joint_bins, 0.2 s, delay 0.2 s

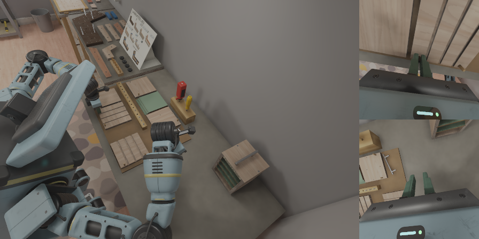R joints 145 59 -84 108 87 -97 57, 546 -324 243, 40 -6 -91, -16 -99 0, 20. L joints 129 58 -97 129 90 -86 61, 414 240 36, 1 0 -100, -16 -99 0, 7. Torso joints 296. Base. Camera 243 -559 944, 46 40 -79, 75 -65 11

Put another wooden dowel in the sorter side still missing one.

128 129 128 129 128 128 128 47 129 124 130 129 131 126 132 1 128 128 128 128
